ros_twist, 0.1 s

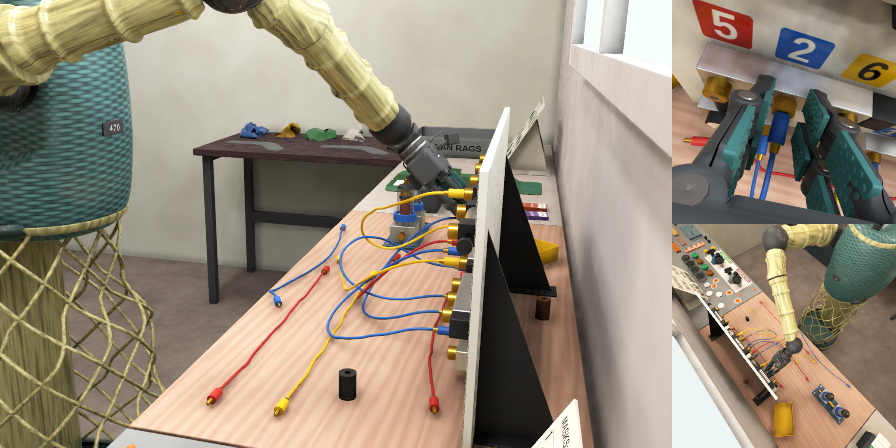R 869 231 187, 71 7 -70, 8 -100 -1, 26. Camera 1090 -1113 527, -34 90 -27, 94 35 0

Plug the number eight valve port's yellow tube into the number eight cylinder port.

twist: {linear: {x: -0.086, y: -0.010, z: 0.087}, angular: {x: 0.00, y: 0.00, z: 0.00}}
gripper: {position: 0.026}
